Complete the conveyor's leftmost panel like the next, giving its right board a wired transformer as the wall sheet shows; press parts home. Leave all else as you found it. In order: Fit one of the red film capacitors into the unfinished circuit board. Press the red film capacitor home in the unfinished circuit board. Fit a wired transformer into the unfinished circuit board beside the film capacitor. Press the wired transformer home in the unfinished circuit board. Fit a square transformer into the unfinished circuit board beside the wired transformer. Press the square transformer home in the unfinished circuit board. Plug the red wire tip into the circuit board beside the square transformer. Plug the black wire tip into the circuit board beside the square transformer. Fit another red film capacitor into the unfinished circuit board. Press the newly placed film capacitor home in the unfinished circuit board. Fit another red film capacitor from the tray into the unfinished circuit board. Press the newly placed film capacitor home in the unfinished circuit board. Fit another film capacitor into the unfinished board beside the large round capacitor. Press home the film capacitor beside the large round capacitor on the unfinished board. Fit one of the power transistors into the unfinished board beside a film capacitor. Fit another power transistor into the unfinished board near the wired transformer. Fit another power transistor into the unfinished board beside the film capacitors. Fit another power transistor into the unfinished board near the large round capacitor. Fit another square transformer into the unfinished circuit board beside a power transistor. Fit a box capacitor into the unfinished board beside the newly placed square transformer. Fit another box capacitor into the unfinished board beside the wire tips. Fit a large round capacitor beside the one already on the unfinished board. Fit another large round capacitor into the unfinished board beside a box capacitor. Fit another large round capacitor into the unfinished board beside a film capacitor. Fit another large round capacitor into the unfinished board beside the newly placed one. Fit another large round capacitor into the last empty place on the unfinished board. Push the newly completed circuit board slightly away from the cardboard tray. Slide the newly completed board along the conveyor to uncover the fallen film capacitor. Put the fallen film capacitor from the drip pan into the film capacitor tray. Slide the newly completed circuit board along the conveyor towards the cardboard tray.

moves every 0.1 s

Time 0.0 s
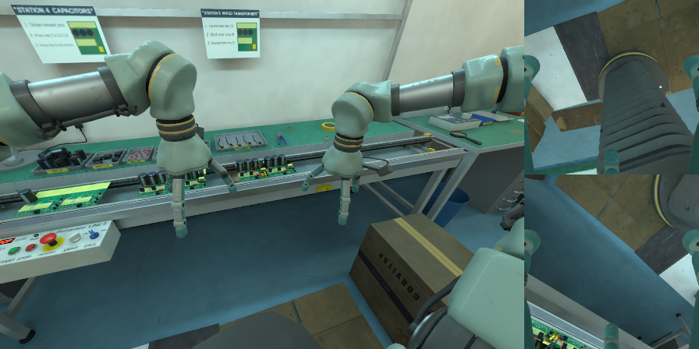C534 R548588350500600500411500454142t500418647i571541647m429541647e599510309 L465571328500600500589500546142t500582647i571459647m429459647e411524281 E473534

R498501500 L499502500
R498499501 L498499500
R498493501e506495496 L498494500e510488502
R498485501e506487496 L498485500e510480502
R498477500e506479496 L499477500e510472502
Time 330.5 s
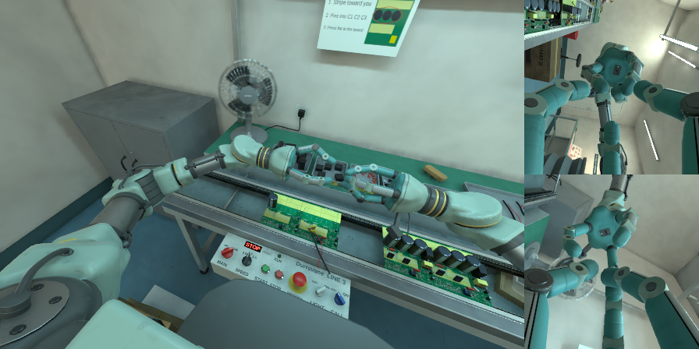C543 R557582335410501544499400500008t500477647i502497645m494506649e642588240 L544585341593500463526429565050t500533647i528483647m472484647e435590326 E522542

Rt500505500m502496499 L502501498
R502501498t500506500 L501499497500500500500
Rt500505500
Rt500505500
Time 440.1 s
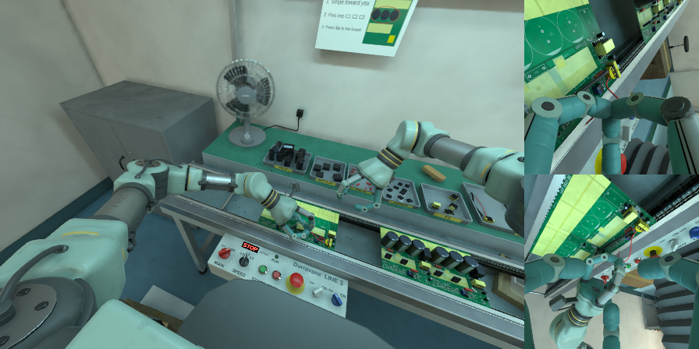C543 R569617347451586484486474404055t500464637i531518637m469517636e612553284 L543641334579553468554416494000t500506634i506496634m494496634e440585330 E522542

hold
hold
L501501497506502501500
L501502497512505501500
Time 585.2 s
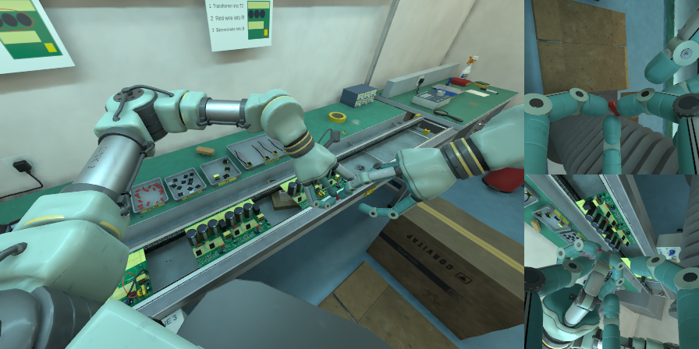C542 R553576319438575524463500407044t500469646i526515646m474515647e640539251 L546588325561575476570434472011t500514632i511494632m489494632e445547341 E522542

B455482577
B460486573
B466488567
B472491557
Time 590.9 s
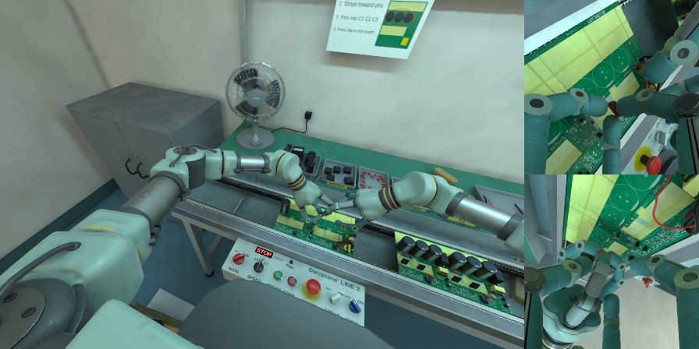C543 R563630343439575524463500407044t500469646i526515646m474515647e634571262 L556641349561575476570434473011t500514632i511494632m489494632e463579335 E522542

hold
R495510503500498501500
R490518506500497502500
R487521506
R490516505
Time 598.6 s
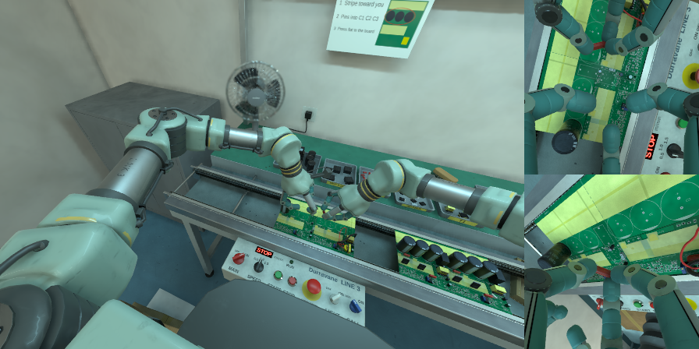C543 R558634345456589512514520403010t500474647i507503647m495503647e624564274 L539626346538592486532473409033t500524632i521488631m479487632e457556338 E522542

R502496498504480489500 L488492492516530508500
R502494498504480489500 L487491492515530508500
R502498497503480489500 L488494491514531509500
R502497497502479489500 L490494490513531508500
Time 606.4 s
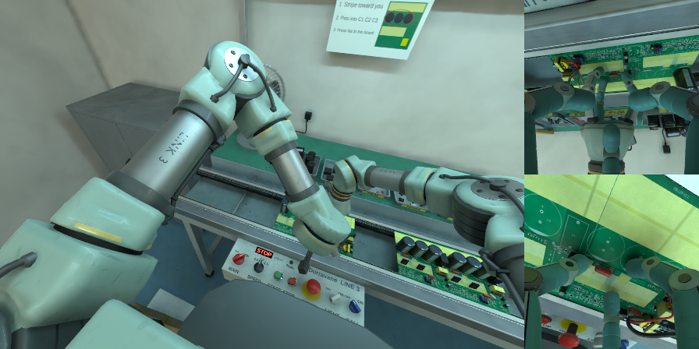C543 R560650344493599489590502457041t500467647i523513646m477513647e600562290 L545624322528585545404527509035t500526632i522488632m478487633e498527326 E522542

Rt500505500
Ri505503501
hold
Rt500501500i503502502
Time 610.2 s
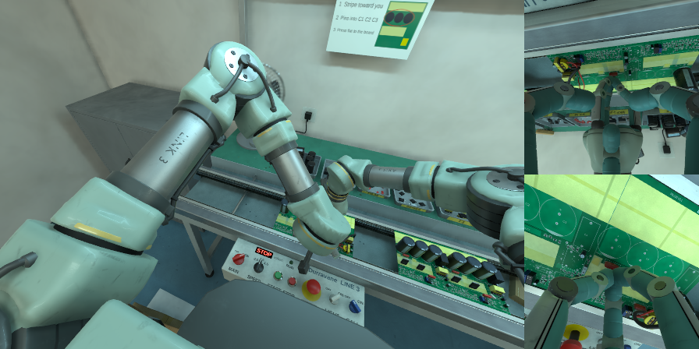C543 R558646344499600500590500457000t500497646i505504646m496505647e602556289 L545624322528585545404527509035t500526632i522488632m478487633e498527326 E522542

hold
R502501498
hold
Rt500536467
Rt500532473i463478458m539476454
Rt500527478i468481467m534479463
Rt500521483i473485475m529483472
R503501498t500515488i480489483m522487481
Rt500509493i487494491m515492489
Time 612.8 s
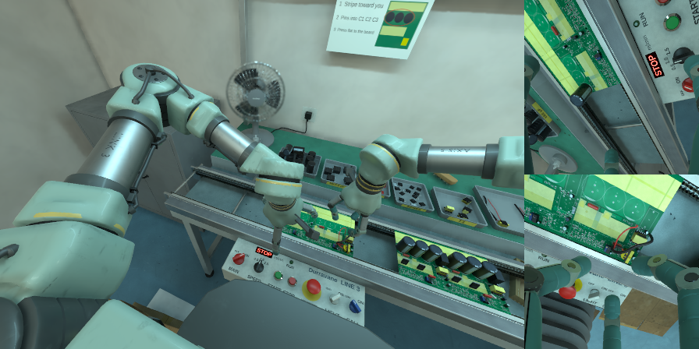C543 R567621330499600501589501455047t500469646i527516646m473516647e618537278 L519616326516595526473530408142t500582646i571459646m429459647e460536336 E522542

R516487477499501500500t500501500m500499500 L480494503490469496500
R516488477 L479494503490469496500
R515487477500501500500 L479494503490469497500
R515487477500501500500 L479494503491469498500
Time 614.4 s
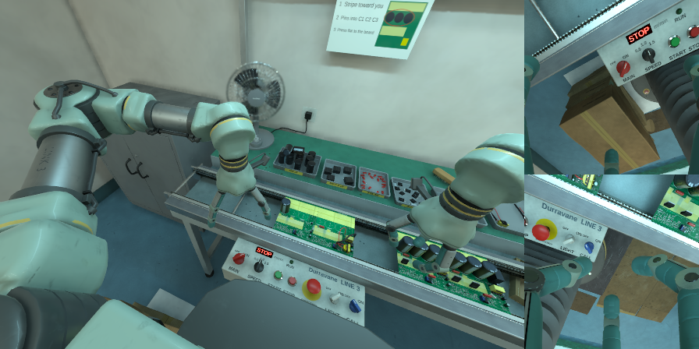C543 R586602300500600500587501451046t500470646i527516646m473516647e639522247 L488606331501600500594500467142t500582646i571459646m429459647e426541330 E522542

hold
hold
L502501499500500500500
R502500499
hold
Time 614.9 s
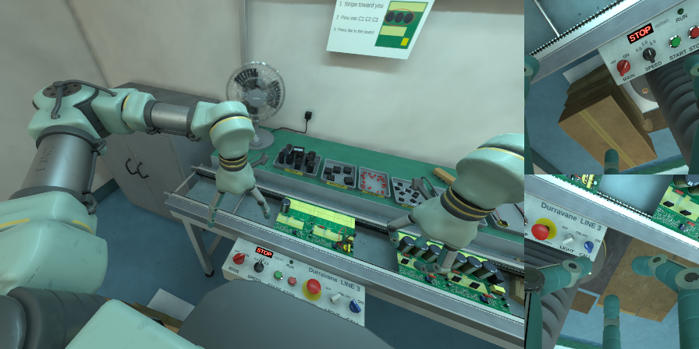C543 R586602300500600500587500452046t500470646i527516646m473516647e639522246 L488606331500600500595500468142t500582646i571459646m429459647e426541329 E522542

hold
R504500500 L503500498
hold
hold
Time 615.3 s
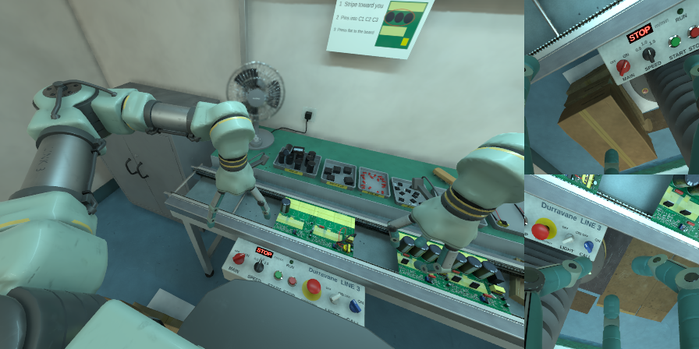C543 R586602300500600500587500452046t500470646i527516646m473516647e639522246 L488606330500600500595500468142t500582646i571459646m429459647e426541329 E522542

R503500500
hold
hold
B500499497
B501495488
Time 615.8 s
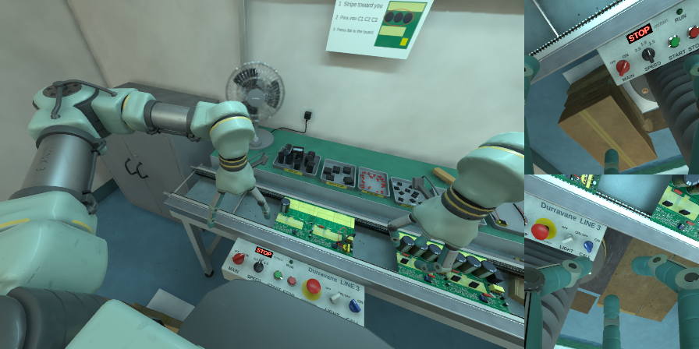C543 R586602300500600500587500452046t500470646i527516646m473516647e639522247 L488606330501600500595500468142t500582646i571459646m429459647e426541329 E522542

B501489475
B502483462
B502478450
B502474440
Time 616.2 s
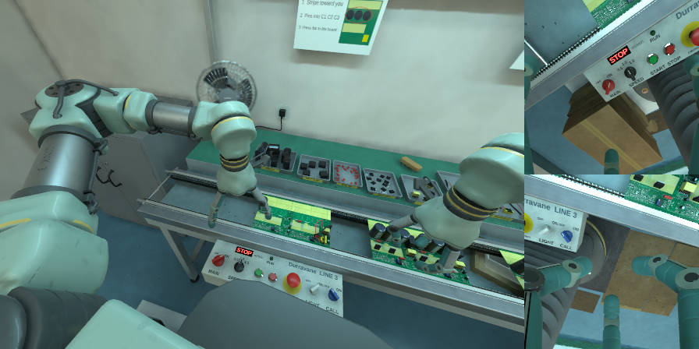C543 R587602300500600500587500452046t500470646i527516646m473516647e638522249 L489606330500600500595500468142t500582646i571459646m429459647e424541328 E522542

B502471432
B502468426
B502467423
B502467422
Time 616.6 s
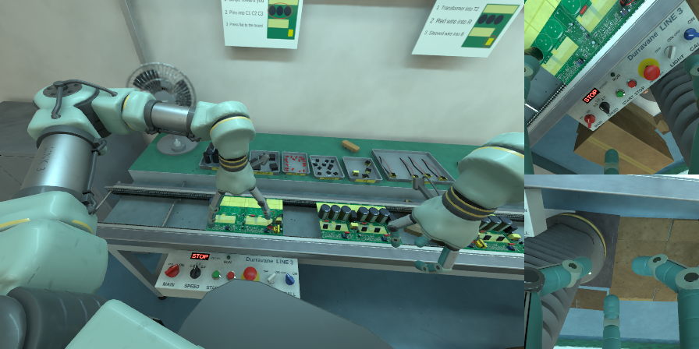C543 R586602300500600500587500452046t500470646i527516646m473516647e636522250 L488606330500600500595500468142t500582646i571459646m429459647e422541327 E522542

B502468424
B502469428
B502472435
B503473440
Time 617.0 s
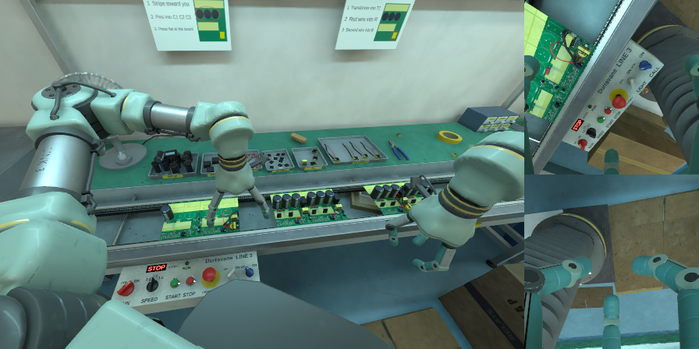C542 R584602303499600501587501452046t500470646i527516646m473516647e633523257 L486605334500600501595500468142t500582646i571459646m429459647e418542334 E522542

B504475448
B503484465
L498509515 B502493481
B502500492
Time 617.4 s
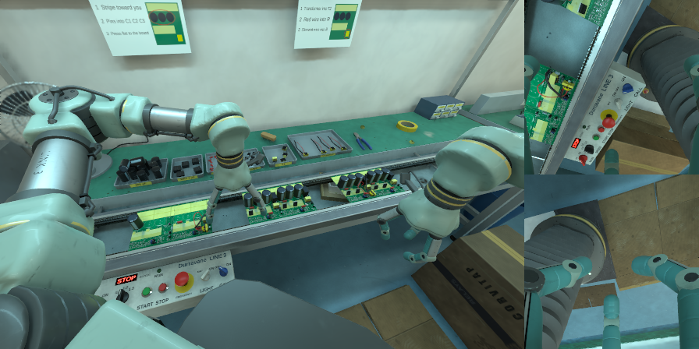C542 R582604307499600500587500452046t500470646i527516646m473516647e629523259 L483608337500600499595500468142t500582646i571459646m429459647e417544334 E522542

B506504489
B514506476
B524508458
B533509444
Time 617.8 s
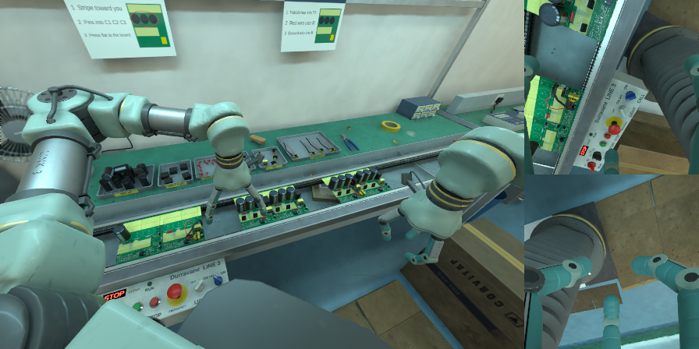C541 R584602308501600501588500452046t500470646i527516646m473515647e634523263 L486607338501600501595499468142t500582646i571459646m429459647e420544335 E522542

B540509435
B545509431
B546509429
B542509431
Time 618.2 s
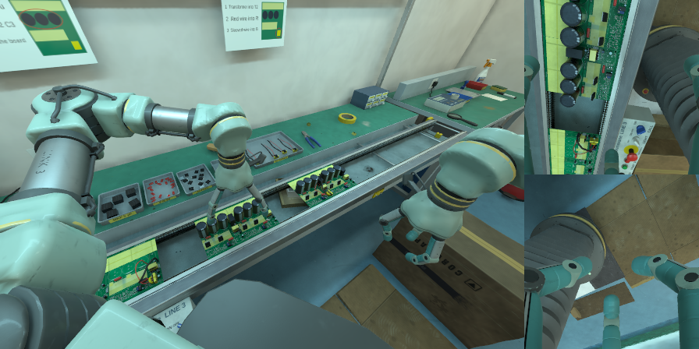C542 R584603307500600500587500451046t500470646i527516646m473515647e632524257 L485608337500600500595500468142t500582646i571459646m429459647e421544334 E522542

B537508438
B530506449
B521504463
B510501479
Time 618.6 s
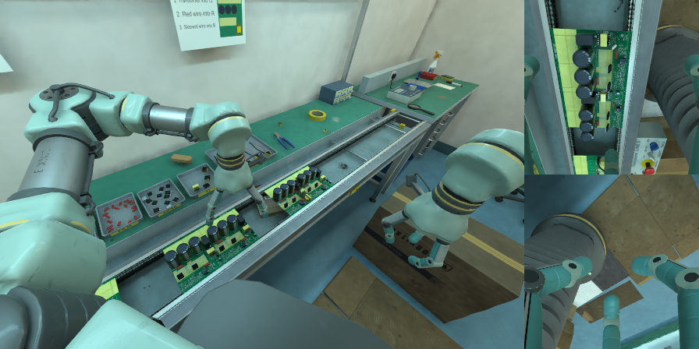C543 R585602303500600499588499452046t500470646i527516646m473515647e636522251 L486608333501600499595499468142t500582646i571459646m429459647e424542329 E522542

hold
hold
hold
hold
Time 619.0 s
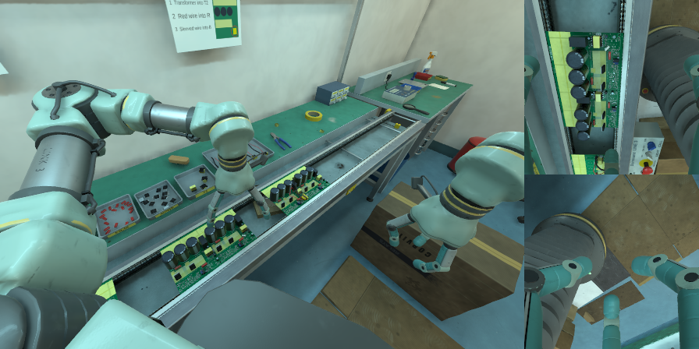C542 R586602302500600501587501452046t500470646i527516646m473515647e638522250 L487606331500600501595500468142t500582646i571459646m429459647e425541332 E522542

hold
hold
hold
hold
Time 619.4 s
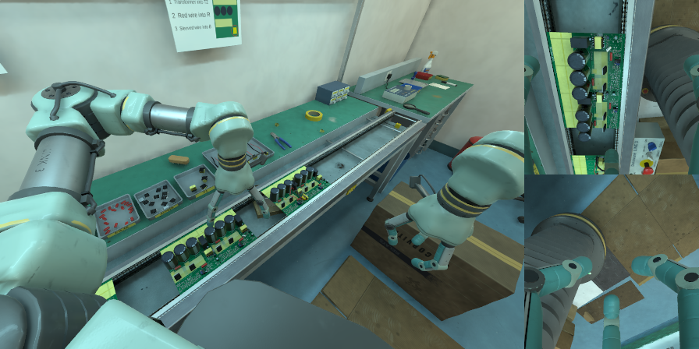C543 R585602302500600500587500452046t500470646i527516646m473515647e637522250 L487607332500600500595500468142t500582646i571459646m429459647e425542331 E522542

hold
hold
hold
R501502499 L480505503500488500500
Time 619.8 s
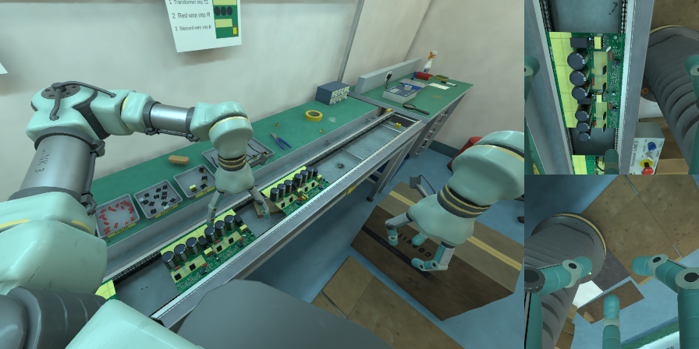C543 R585602302500600500587500452046t500470646i527516646m473515647e637522250 L487606332500600500595500468142t500582646i571459646m429459647e425542331 E522542

L458508507500475500500
L441511510500467500500
L439512511500466500500
L441512511500466501500
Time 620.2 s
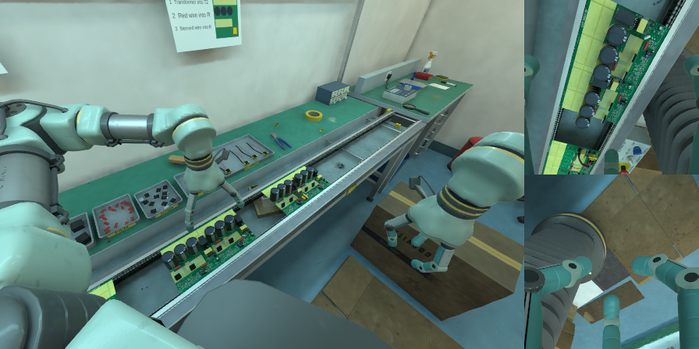C543 R585602301500600500588500452046t500470646i527516646m473515647e638522250 L465610336501600501600499508142t500582646i571459646m429459647e407546321 E522542

L442512512499465501500
R505502502 L443511512499465501500
L443511513500466501500
L442511512500466501500
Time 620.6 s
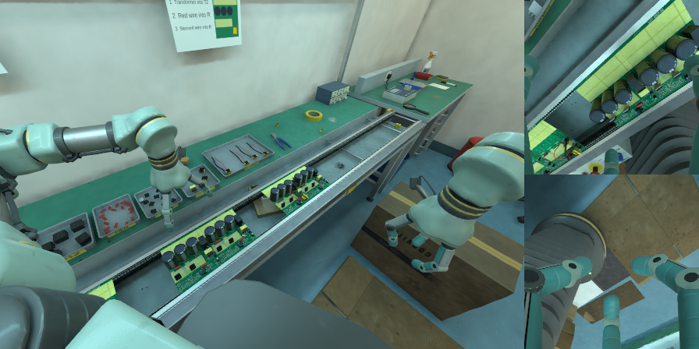C543 R585602302500600500587500452046t500470646i527516646m473515647e638522250 L443614340500600500586500551142t500582646i571459646m429459647e390551305 E522542

L442511512500466501500
L442511512500466501500
L443511512500466501500
L443511512500466501500
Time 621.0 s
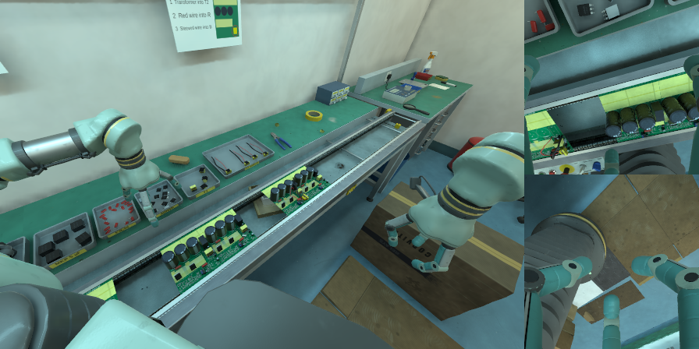C543 R585602302500600500587500452046t500470646i527516646m473515647e638523250 L420618344500600500556500583142t500582646i571459646m429459647e381555291 E522542

L442511512500466501500
L442511512500466501500
L443510512500466501500
L443511511500466501500e496505489
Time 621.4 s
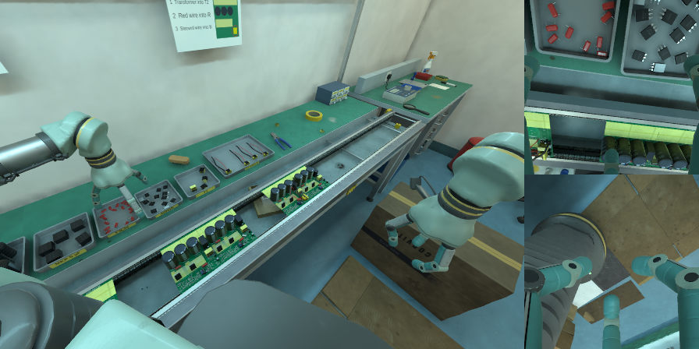C542 R586602302500600500587500452046t500470646i527516646m473515647e638523250 L397621348500600500515500599142t500582646i571459646m429459647e377557283 E522542

L444510511500466501500e500504496
L444511511500466500500e502503503
L447509510500468500500e505500510
L455509508500473500500e506499515
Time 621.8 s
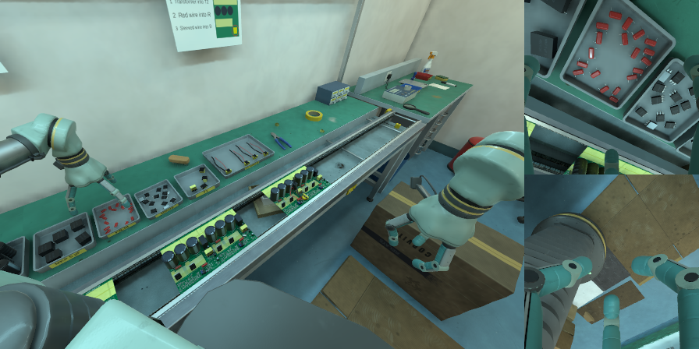C542 R586602302500600500587500452046t500470646i527516646m473515647e638522250 L378625352500600500476500597142t500582646i571459646m429459647e377558280 E522542

L468506506500479501500e508499518
L484504503500488501500
hold
L504501499499500500500
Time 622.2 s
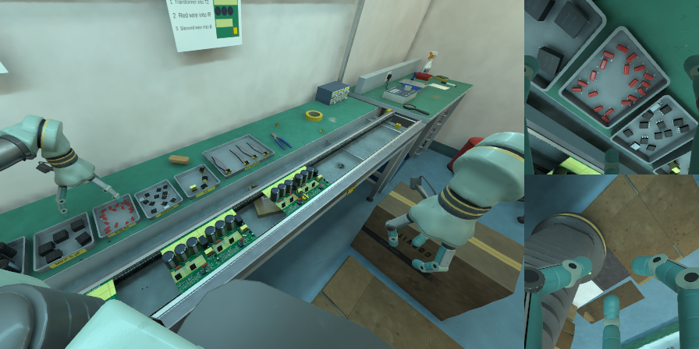C543 R586602302500600500587500452046t500470646i527516646m473515647e638523250 L368626354499600501458499591142t500582646i571459646m429459647e377558281 E522542

hold
L507501498
L507502498499503500500
L505507497501512503500
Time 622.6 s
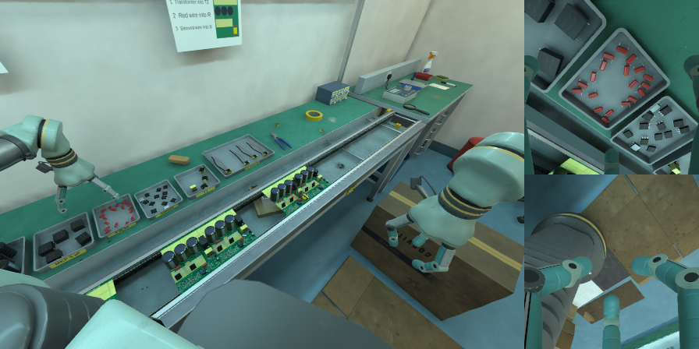C543 R586602302500600500587500452046t500470646i527516646m473515647e638523250 L367627354498600501459499591142t500582646i571459646m429459647e377558281 E522542

L503514496504522507500
L501518494505529511500
L499520494505530513500
L499520494504530513500e500506496
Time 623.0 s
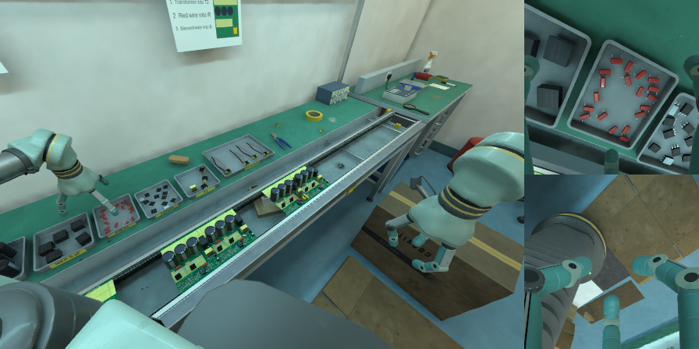C542 R586602302500600500587500452046t500470646i527516646m473515647e638523250 L365633353485598511494488599142t500582646i571459646m429459647e375558277 E522542

L499521495502527512500
L501520496501519508500
L503520496
L505518497
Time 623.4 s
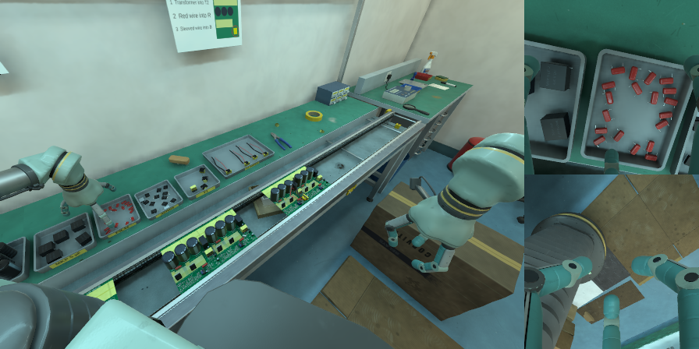C542 R586602302500600500587500452046t500470646i527516646m473515647e638523250 L364639352479596517516487598142t500582646i571459646m429459647e375560274 E522542

L505515498
L505511498
L505508497
L505505497
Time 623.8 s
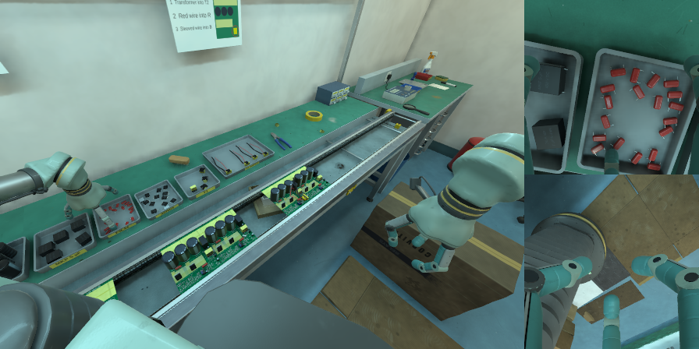C543 R586602302500600500587500452046t500470646i527516646m473515647e638523250 L364644352479596517516486598142t500582646i571459646m429459647e375560275 E522542

hold
L506502499
L506501500
L506501501
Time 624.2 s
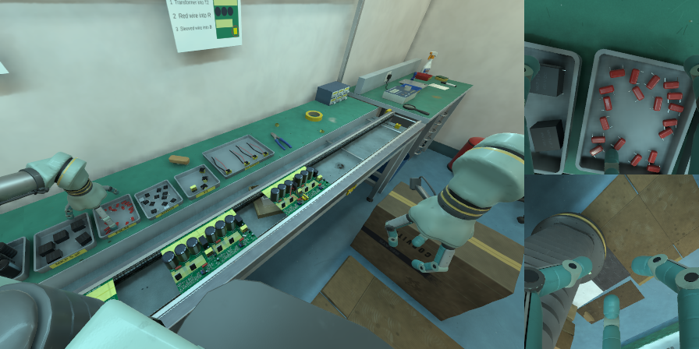C543 R586602302500600500587500452046t500470646i527516646m473515647e638523250 L364644353479596517515486598142t500582646i571459646m429459647e375560275 E522542

L505501502
L505501503
L505501504
L505501504
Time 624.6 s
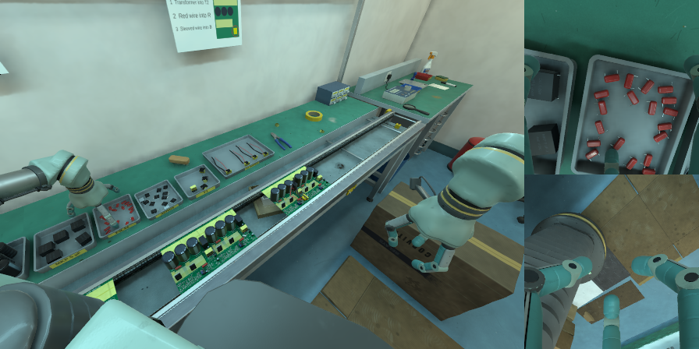C543 R586602302500600500587500452046t500470646i527516646m473515647e638523250 L364644355479596517516486598142t500582646i571459646m429459647e376560277 E522542

L505501504
L505501504
L505501505
L505501505
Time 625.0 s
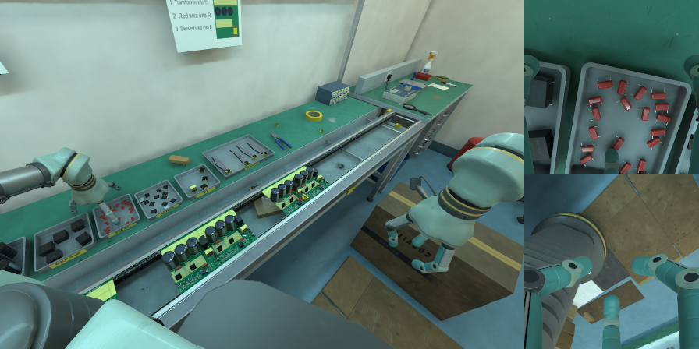C543 R586602302500600500587500452046t500470646i527516646m473515647e638523250 L363644358479596517515486598142t500582646i571459646m429459647e377560280 E522542

L505501504
hold
hold
L504500497
hold
